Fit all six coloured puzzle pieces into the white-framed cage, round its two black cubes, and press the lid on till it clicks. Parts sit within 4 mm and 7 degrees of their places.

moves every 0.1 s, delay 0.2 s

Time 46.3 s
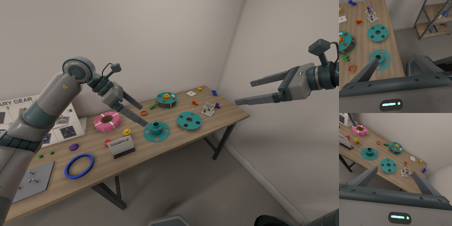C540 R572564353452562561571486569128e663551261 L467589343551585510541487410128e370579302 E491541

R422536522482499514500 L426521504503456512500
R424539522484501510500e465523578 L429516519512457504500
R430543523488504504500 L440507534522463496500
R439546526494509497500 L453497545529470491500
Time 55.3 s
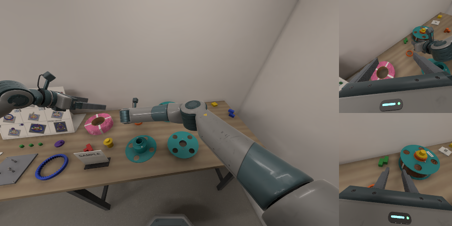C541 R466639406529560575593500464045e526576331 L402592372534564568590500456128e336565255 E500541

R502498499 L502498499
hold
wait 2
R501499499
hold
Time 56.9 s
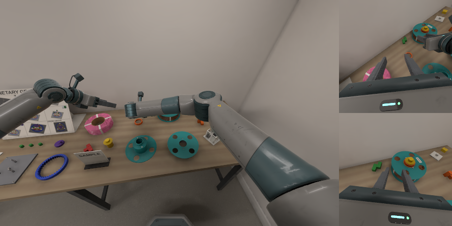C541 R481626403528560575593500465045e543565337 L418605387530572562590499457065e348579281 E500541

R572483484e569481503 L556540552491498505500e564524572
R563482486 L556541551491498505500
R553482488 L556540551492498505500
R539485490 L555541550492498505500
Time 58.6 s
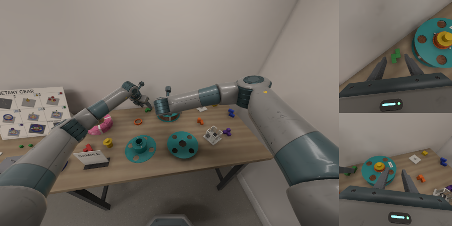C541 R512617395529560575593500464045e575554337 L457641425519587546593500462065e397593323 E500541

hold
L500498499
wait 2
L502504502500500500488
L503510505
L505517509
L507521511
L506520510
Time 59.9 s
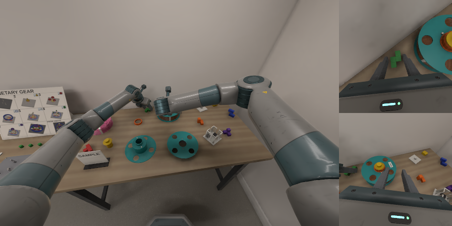C541 R512617395529560575593500464045e575554337 L459649429519587546593500462053e403595325 E500541

hold
hold
L501499499
L501500500501501500500
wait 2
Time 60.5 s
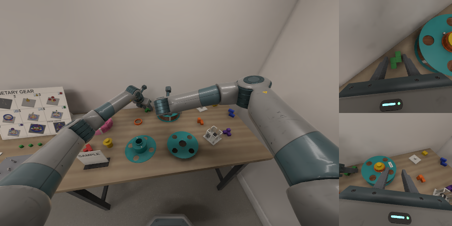C541 R512617395529560575593500464045e575554337 L459650430519587546593500462053e403595325 E500541

L501499499
hold
hold
L501498499500500500482
hold
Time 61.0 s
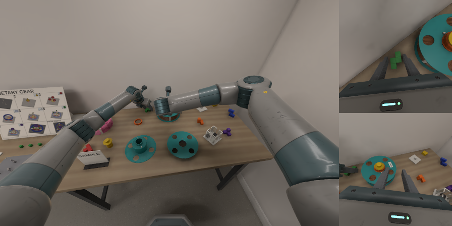C541 R512617395529560575593500464045e575554337 L459650430519586547592500461053e403596325 E500541

hold
L500498499500500500494
R503497498500499500500 L500495499
R507495496500497500500 L500488498
R517489492499493500500 L502475498
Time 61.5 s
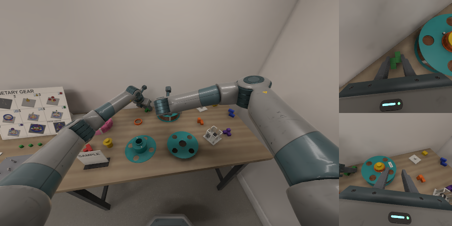C541 R512617395529560575593500464045e575554337 L459650430519586547592500461039e403595325 E500541

R529482487499489500500 L504459497
R543474482499484500500e571476481 L510443495500501500500
R555467477498479500500e590471469 L517431490
R562463473498476500500e604467455 L530430483499503500500
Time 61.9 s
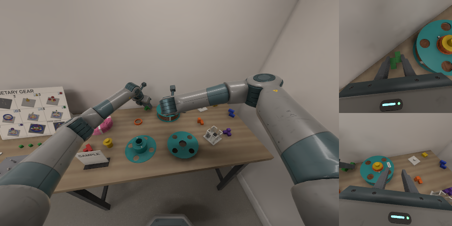C541 R519612392521561577596500473045e587550334 L460640429519586547592500461039e402591326 E500541

R566461470498474500500e612471440 L545439474499504500500
R566460469498473500500e612475426 L560457466499506500500
R567460468498473500500e607480413 L569475461500507500500
R566460469497473500500 L575489458500508500500
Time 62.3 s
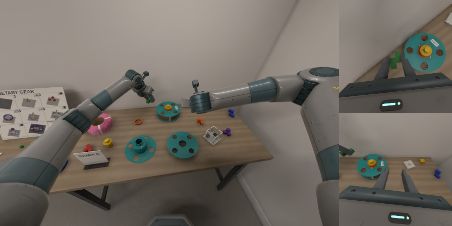C541 R538601384501562578600499500045e620541319 L471621423521587546591500458039e403584329 E500541

R564461469497474500500 L577495457500508500500
R557463471498476501500 L578499456500508500500
R549467474499479501500 L577502456500507499500
R538473480500484501500 L576510456500507499500
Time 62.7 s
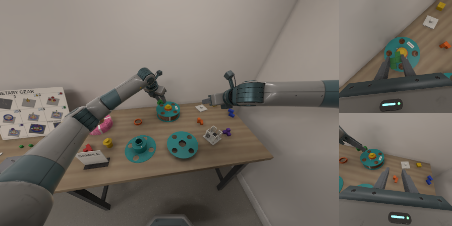C541 R558590375480565574596499527045e648537289 L494618411524587544587500451039e412584332 E500541

R527480486500488500500 L573520458500507499500
R516487491 L568534461500507500500
L562546464499507499500
L554552468500506499500
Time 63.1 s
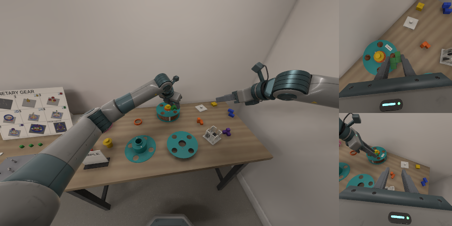C541 R568583370468565569591500541045e657539271 L516623398528587542583500445039e424589334 E500541

L545553472500505499500
L534547478
L522540485500502500500
R499499499 L513531491
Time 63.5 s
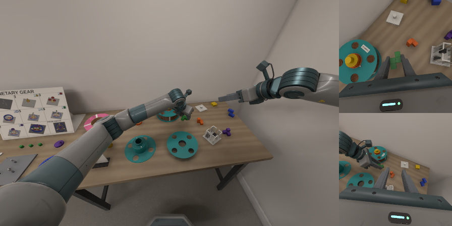C541 R569582370468565569591500542045e657539270 L532640389530587540580500440039e434598331 E500541

L505524496500501500500
L501516497
L500509498
hold
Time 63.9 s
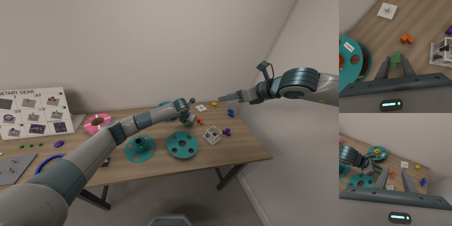C541 R569582370468565569591500542045e657539270 L535649387531587540579500439039e436603329 E500541

L499501499
hold
hold
hold
hold
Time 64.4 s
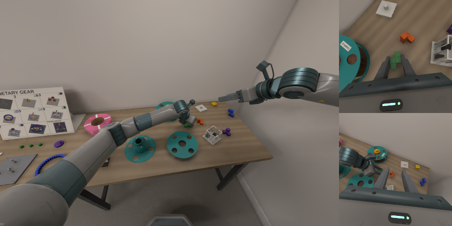C541 R569582370468565569591500542045e657539270 L535650387531587539579500439039e436603328 E500541

R497499499 L498499500
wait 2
L498498499
R498498498
hold
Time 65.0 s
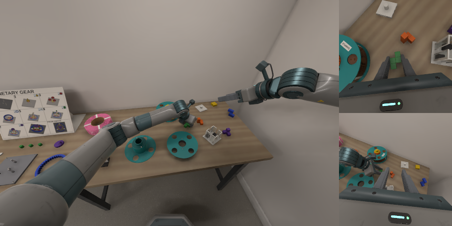C541 R569583370468565569591500542045e657539270 L535650387531587539579500439039e436603328 E500541

hold
R499499499500500500520 L499499499500500500540
R499499499e499497501
hold
hold
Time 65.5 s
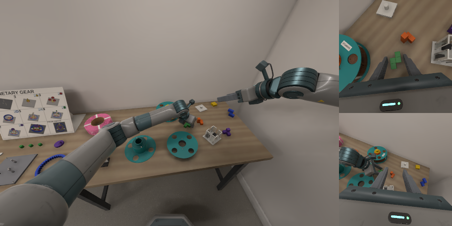C541 R569582370468565569591500542065e657539270 L535650387531587539579500439079e436603328 E500541

hold
R497501499499501500500 L498494497
R495505500498504499500 L496487495
R490513501494509497500 L493474492
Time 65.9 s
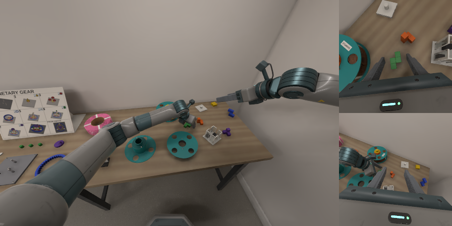C541 R569583370468565569591500542065e657538270 L535650387531587539579500439079e436603328 E500541

R484522502491514495500 L488463489
R476533504488522493500e461480565 L474455490503498498500
R470543504486528492500e442477582 L457453492505497497500
R464550506487534491500e423481595 L440454496507495496500
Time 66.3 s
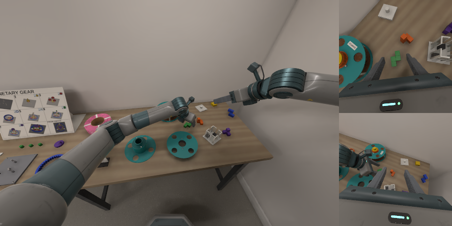C541 R565589371479571567595500531065e651535281 L532640385531586540580500439079e432600330 E500541

R460554507490538490500e406491600 L429454499508495495500
R458556508496540490500e395506597 L424455500509494495500
R457557508503539491500e390521587 L423456501509494494500
R455555508510537493500e390535574 L423456501510494494500
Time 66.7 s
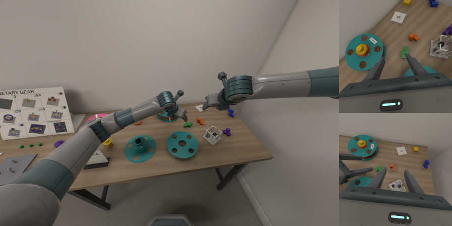C541 R555605373510580559600492494065e627530311 L513627384533581549583500444079e413597328 E500541

R454554508516534495500e391549561 L423456501510494494500
R455550508520530498500e403555546 L423456500510493494500
R458547508522525500500e413556533 L424457500509493495500
R469543509519519502500 L431461500508494495500e444488467
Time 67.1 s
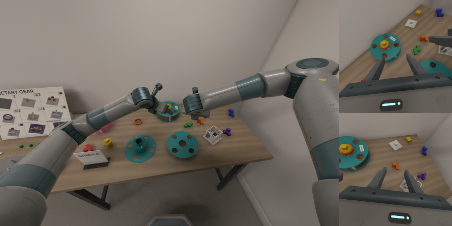C541 R541622376538572559589489456065e594542332 L489613385534573559586500449079e391594320 E500541

R481539510515513502500 L441466500508495496500e452489469
R493533509 L456475500506497497500
R500524508505503501500 L470481500504498498500
R503514505 L483488500
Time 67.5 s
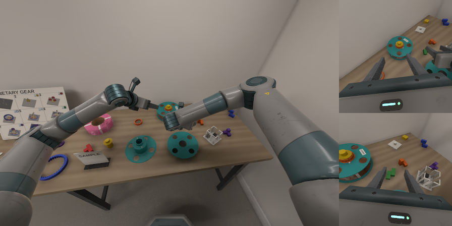C541 R534635380548561563580499440065e578557337 L470603385534566567589500455079e375591310 E500541

L492493499501499500500
hold
hold
hold
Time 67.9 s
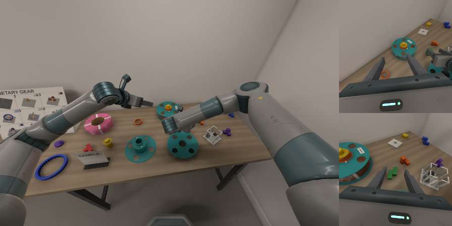C541 R534639381548560564580500439065e577560337 L465600385534565568590500455079e371589308 E500541

L501499499
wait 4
R502499499 L503499499
hold
hold
R502500499 L502499499
hold
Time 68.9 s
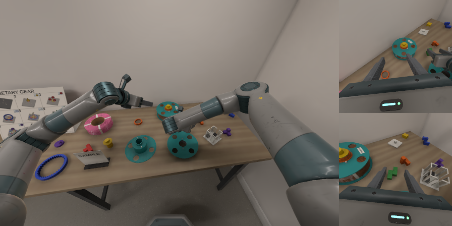C541 R534639381548560564580500440065e578560337 L465600386534565568590500456079e371589308 E500541

hold
R501499499
R501499499500500500463
R503501502
R507504507
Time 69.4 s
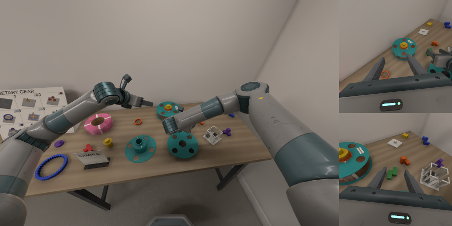C541 R534639381548560564580500440053e578560337 L466600386534565568590500456079e372589308 E500541

R512509514500499500500
R516513519
R515515518
R511514513500499500500
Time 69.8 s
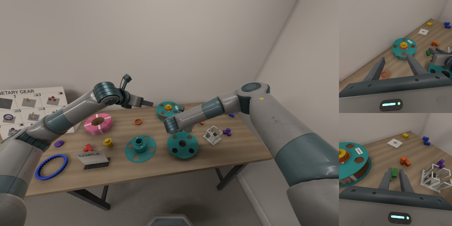C541 R537642385548560564580500440028e580561337 L466600386534565568590500456079e372589308 E500541

R506511506
R503506502
hold
hold
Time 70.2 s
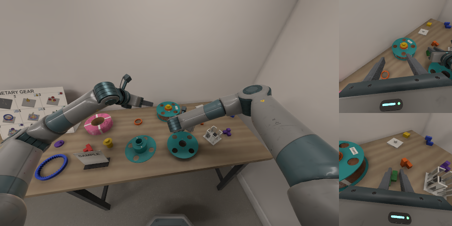C541 R540646388548560564580500441028e581563336 L466600386534565568590500456079e371589308 E500541

hold
R501500499500500500497 L501499499500500500521
Re496497501
R500499499500500500497
R500499499
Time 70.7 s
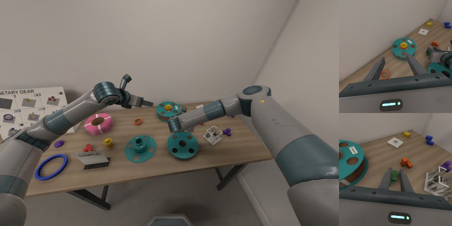C541 R540646388547560564580500441025e581563336 L466600386534565568590500456098e372589308 E500541

R500499499500500500497
hold
R501499499500500500497
hold
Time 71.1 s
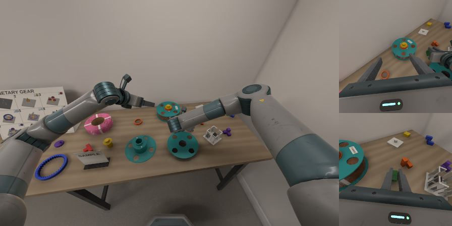C541 R540646388548560564580500441019e580562336 L466600386534565568590500456100e372589308 E500541

R501497499 L502499499
R501492499 L506500498500502500500
R501483498500499501500 L513502496500505500500
R502470497497497502500 L526505494500511501500
R505458494493493505500 L539508491500517501500
R510452489484487510500 L555511488500523502500
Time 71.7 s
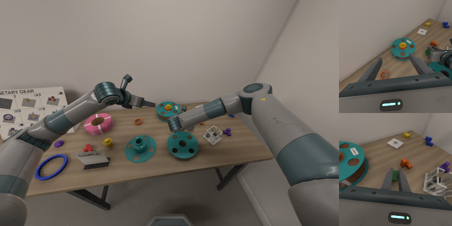C541 R540642388547561564581500442019e582559336 L469601385537565567588500452100e373590309 E500541

R515451482477480514500 L568514484500528502500
R518454477474474518500 L578515482500533502500
R520459474475469521500e599463447 L582516481499535502500
R521469472481465523500 L582517480499536502500
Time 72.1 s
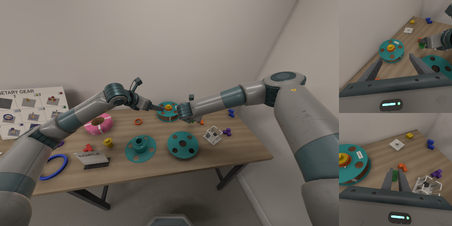C541 R543628384528578556590499456019e602545329 L487605381552566555572502430100e380592313 E500541

R523479471489462524500 L582517479499536502500
R525487471500460523500 L581517478499536502500
R529492471511460519500 L581517478499536502500
R531495473522462513500 L579517478499536501500
